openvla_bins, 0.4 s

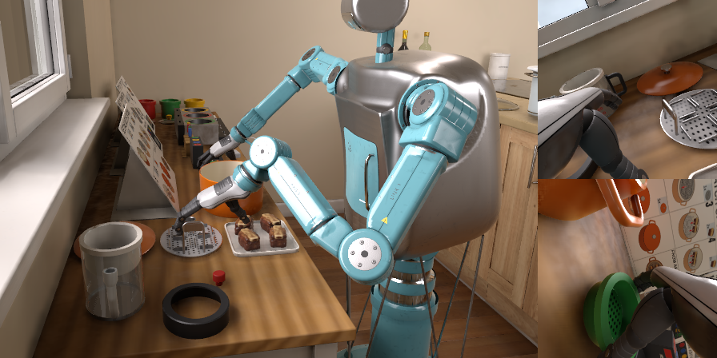R -180 -38 1808, -19 70 69, -93 10 -36, 96, tips 15 -17 120, 21 109 121, 4 108 125. L -123 103 1122, -12 79 60, 95 -9 31, 96, tips 15 28 114, 21 -121 114, 4 -121 116. Base. Camera 1269, 2 -95 -30

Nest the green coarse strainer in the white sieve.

128 111 123 128 128 128 253 128 127 127 128 128 128 128 128 128 128 128 128 128 128 128 255 128 128 128 128 128 128 128 128 128 128 128 128
